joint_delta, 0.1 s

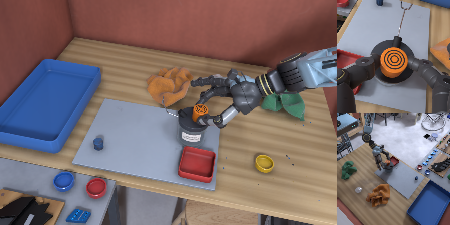R joints -59 59 -60 133 153 52 -35, 730 87 138, 79 8 -61, 18 -98 10, 38, tips 0 -32 175, 30 95 176, 0 29 177, -30 95 176. Torso joints 531. Camera 745 750 749, 10 -71 -69, -98 -19 6

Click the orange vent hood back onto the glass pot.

R498497498501497498500485t500516495i500501500m500474491r500500500
